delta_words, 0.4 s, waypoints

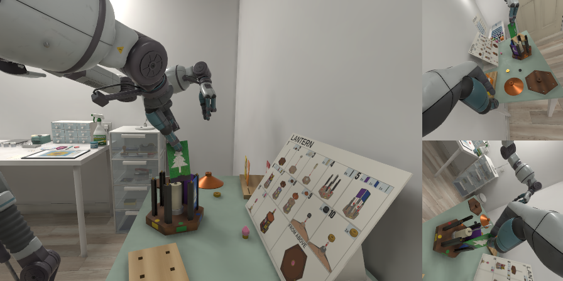R -90 118 591, 41 88 22, -24 -13 96, 0, tips 22 45 153, 25 63 154, 9 56 79. L -19 86 1127, 0 100 0, -43 0 90, 3, tips 22 -41 153, 24 -75 155, 8 -54 93. Base. Camera 371, 0 18 98, 100 -2 0

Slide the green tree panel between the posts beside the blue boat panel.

R left 2 down 6 away 3 tipaway 2 cw 4 tipleft 1t504515495i501493498m500499501 L right 0 tipaway 0 close 1t500500500i500500500m500501499 B500500500
